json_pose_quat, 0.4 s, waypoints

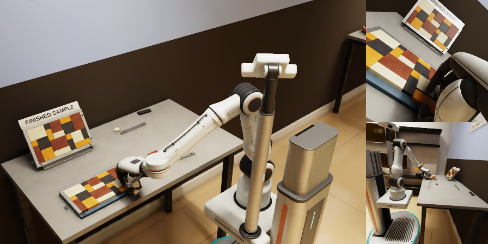R 376 456 869, 25 0 -97, 97 0 25, 14, tips 24 41 154, 25 91 156, 9 62 96, -14 59 83, -31 57 76. Base. Camera -754 1153 1982, 64 -57 -52, -66 -75 2
{"arm": {"position": [0.376, 0.456, 0.869], "rotation": [0.089, 0.700, 0.703, 0.088], "gripper": 0.014, "thumb": [0.024, 0.041, 0.154], "index": [0.025, 0.091, 0.156], "middle": [0.009, 0.062, 0.096], "ring": [-0.014, 0.059, 0.083], "little": [-0.031, 0.057, 0.076]}, "base": [0.000, 0.000, 0.000]}

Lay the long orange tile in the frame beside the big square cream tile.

{"arm": {"position": [0.382, 0.456, 0.869], "thumb": [0.024, 0.042, 0.154], "index": [0.024, 0.091, 0.156], "middle": [0.009, 0.062, 0.104], "ring": [-0.014, 0.057, 0.091], "little": [-0.030, 0.055, 0.084]}}
